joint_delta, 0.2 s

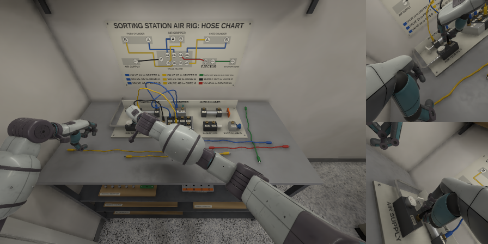R joints 48 6 -60 90 -3 -50 24, 723 259 87, 54 9 -83, 60 66 46, 0, tips 18 48 153, 34 69 157, 10 60 153. L joints 6 43 12 114 48 -73 -1, 563 465 88, 5 -1 -100, -98 17 -5, 33, tips 24 -21 138, 24 -95 140, 8 -54 93. Torso joints 563. Base. Head 0 45. Camera 115 -1 666, 71 0 -71, 0 -100 0

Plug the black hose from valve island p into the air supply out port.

R502500501501501497498500t504494499i499507498m499514501 L501501501502500499501489t500491495i502509495m500500500 B500500500
